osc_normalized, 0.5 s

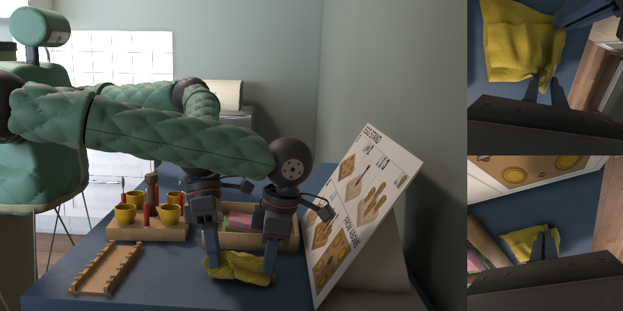R 896 -506 34, -14 5 -99, 13 -99 -7, 3. L 794 -512 35, 25 -34 -91, 12 -92 37, 22. Base. Camera 994 -1276 419, -21 95 -22, 98 22 2

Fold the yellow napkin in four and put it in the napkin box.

[0.000, 0.000, 0.000, 0.000, 0.000, 0.000, 0.89, -0.019, 0.019, 0.082, 0.000, 0.000, 0.000, 0.59, 0.000, 0.000, 0.000]
